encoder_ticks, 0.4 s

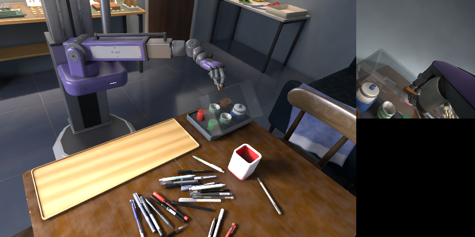R joints -49 100 95 -63 -53 65, 635 450 185, 62 2 -78, 78 3 62, 4, tips 15 37 122, 23 56 121, 7 55 122, -8 28 65, -16 31 56. Torso joints 429. Base. Camera 1216 -217 682, -61 47 -64, 54 84 10
1493,3181,95,1331,1450,2789,4,15,37,122,23,56,121,7,55,122,-8,28,65,-16,31,56,429,0,0,2048

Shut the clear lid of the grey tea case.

1438,3061,48,1076,1459,3049,0,16,49,117,23,55,122,6,51,121,-8,29,63,-16,31,57,429,0,0,2048
